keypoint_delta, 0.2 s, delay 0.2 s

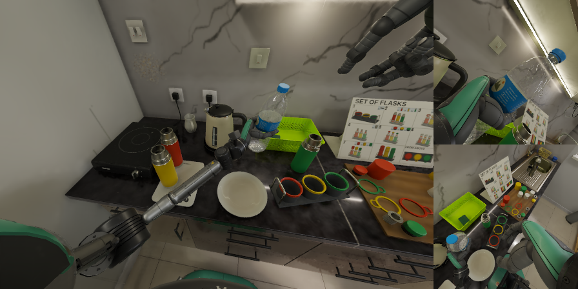R 239 72 260, -34 89 29, 94 34 6, 38, tips 15 20 124, 24 73 125, 6 73 125, -10 40 66, -21 39 59. L 205 310 442, 99 -1 12, 11 27 -96, 37, tips 19 -21 123, 21 -78 125, 3 -70 128, -13 -72 121, -28 -77 109. Base. Head 10 40. Camera 552, 0 67 74, 100 1 0

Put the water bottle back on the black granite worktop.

R500500500496499500504502500t500500500i500500500r500500499l500500500 L504573557492482470509499444t499458484i500517498m501521491r500505499l501503500 B500500500
